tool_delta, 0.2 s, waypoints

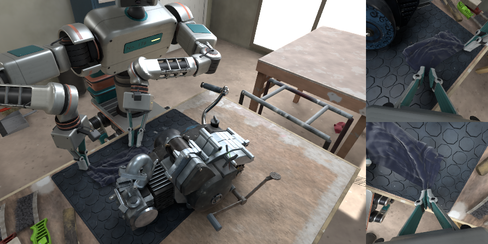R -313 630 524, 0 100 0, -19 0 -98, 1. L -160 629 634, -7 80 -59, -99 0 13, 16. Camera 654, 2 64 77, 100 -3 0

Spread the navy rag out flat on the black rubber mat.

R500501500500500500499 L499499504500500500494
